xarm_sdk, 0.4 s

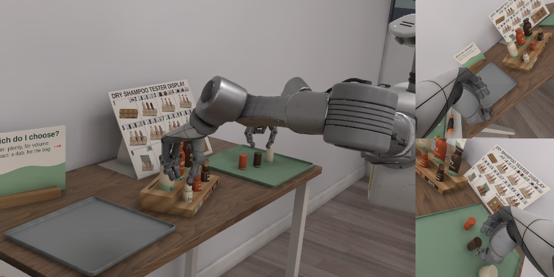R 570 -358 930, 0 0 -100, 96 30 0, 38, tips 14 24 134, 25 77 135, 7 78 135, -11 44 71. L 502 397 1053, -1 0 -100, -97 25 1, 31, tips 15 -27 134, 26 -74 135, 7 -74 135, -11 -44 71. Base. Camera -22 1462 1497, 39 -88 -28, -90 -42 7
right.set_servo_cartesian([570.4, -357.9, 929.9, 179.8, 0.0, 107.2])
right.set_gripper_position(309)
right.move_thumb(14.1, 23.6, 134.1)
right.move_index(25.4, 77.2, 135.3)
right.move_middle(6.6, 77.8, 135.1)
right.move_ring(-10.7, 43.7, 71.3)
left.set_servo_cartesian([502.2, 397.1, 1053.1, 179.6, 0.1, -104.5])
left.set_gripper_position(252)
left.move_thumb(14.7, -27.1, 133.7)
left.move_index(25.6, -74.2, 134.9)
left.move_middle(6.8, -73.9, 134.9)
left.move_ring(-10.6, -43.7, 71.3)
base.move(0.0, 0.0, 0.0)

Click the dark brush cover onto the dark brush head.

right.set_servo_cartesian([574.2, -355.7, 899.7, 179.9, 0.0, 107.2])
right.move_thumb(14.1, 23.3, 134.8)
right.move_index(25.4, 77.7, 135.8)
right.move_middle(6.6, 78.7, 135.4)
right.move_ring(-10.8, 43.7, 71.3)
left.set_servo_cartesian([502.3, 397.2, 1053.1, 179.6, 0.1, -104.5])
left.set_gripper_position(253)
left.move_thumb(14.3, -27.2, 133.7)
left.move_ring(-10.6, -43.7, 70.8)
